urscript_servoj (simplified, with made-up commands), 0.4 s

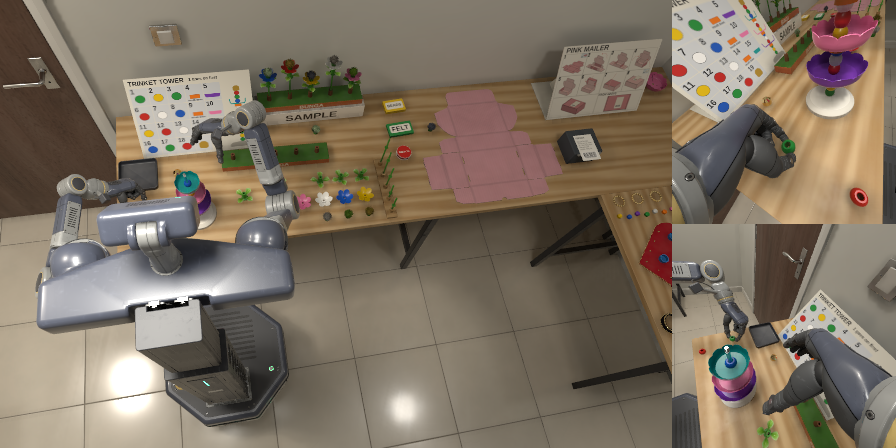R joints 18 51 -23 89 60 -105 -3, 498 -78 299, -26 27 -93, 71 70 0, 94, tips 15 -7 124, 21 101 125, 4 101 125, -12 102 122, -28 101 104. L joints 62 39 -72 79 78 -76 -34, 457 184 69, -30 -30 -91, -71 71 0, 10, tips 15 -29 124, 15 -63 125, 6 -44 68, -10 -41 60, -21 -40 54. Torso joints 592. Base. Camera -386 -211 1685, 38 -15 -91, -17 -98 8
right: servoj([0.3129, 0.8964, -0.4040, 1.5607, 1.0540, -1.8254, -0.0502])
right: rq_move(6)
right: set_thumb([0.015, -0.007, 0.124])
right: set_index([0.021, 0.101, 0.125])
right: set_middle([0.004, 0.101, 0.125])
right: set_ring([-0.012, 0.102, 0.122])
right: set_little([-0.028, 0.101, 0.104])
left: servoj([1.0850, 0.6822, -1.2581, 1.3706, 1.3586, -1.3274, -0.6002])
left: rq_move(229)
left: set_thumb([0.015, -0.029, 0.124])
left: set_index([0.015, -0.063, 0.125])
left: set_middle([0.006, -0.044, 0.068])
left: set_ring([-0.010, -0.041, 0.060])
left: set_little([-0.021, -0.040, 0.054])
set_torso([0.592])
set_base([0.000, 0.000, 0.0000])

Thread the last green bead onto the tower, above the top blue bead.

right: rq_move(7)
right: set_middle([0.004, 0.102, 0.125])
right: set_ring([-0.012, 0.101, 0.122])
right: set_little([-0.028, 0.101, 0.105])
left: servoj([1.0056, 0.7865, -1.2113, 1.5792, 1.3804, -1.3843, -0.3047])
left: rq_move(255)
left: set_thumb([0.016, -0.033, 0.123])
left: set_index([0.016, -0.059, 0.124])
left: set_ring([-0.011, -0.042, 0.060])
left: set_little([-0.021, -0.040, 0.055])
set_base([0.000, 0.000, 0.0002])
